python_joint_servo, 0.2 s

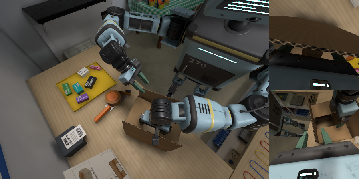R joints 123 64 -95 106 -43 73 118, 431 -210 310, -13 69 -71, 98 18 0, 45. L joints 112 -9 -92 54 -87 90 73, 537 -82 190, 0 1 -100, 18 -98 -1, 110. Torso joints 464. Base. Camera 709 -77 782, -43 -29 -85, -56 83 0
right.servo_j([2.148, 1.111, -1.650, 1.848, -0.757, 1.272, 2.062])
right.gripper.move(0.045)
left.servo_j([1.955, -0.150, -1.609, 0.937, -1.511, 1.574, 1.271])
left.gripper.move(0.110)
torso.move(0.464)
base.move(0.000, 0.000, 0.000)

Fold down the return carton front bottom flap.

right.servo_j([2.160, 1.115, -1.690, 1.851, -0.752, 1.254, 2.040])
right.gripper.move(0.040)
left.servo_j([1.946, -0.148, -1.611, 0.937, -1.513, 1.564, 1.268])
